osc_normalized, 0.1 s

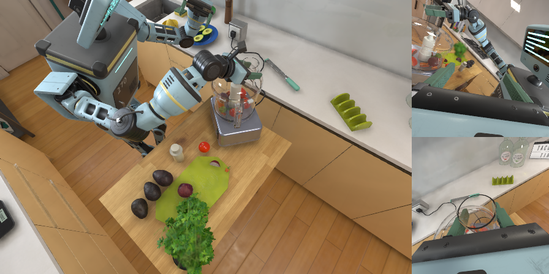R 712 -39 1275, 64 60 -48, 67 -74 -2, 57. L 421 215 1299, 1 -99 -10, -91 -5 40, 110. Base. Camera 713 -628 1773, -17 48 -86, 97 25 -5

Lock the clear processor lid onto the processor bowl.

[-0.001, 0.006, -0.012, 0.000, 0.000, 0.000, 0.14, 0.000, 0.000, 0.000, 0.000, 0.000, 0.000, -1.00, 0.000, 0.000, 0.000]
